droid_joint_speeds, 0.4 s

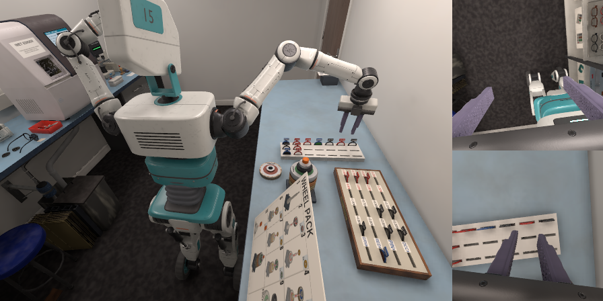R joints 128 29 104 77 59 70 96, 305 -699 129, 19 -2 -98, -23 -97 -3, 36. L joints 161 28 -118 84 149 -109 50, 335 163 433, 0 0 -100, 0 -100 0, 128. Torso joints 390. Base. Camera -566 -377 700, 75 22 -62, 20 -97 -11

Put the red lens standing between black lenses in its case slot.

[-0.16, 0.11, 0.27, -0.14, -0.01, -0.14, -0.49, 0.72, 0.00, 0.00, 0.00, 0.00, 0.00, 0.00, 0.00, 0.00, 0.000, 0.000, 0.000, 0.000]
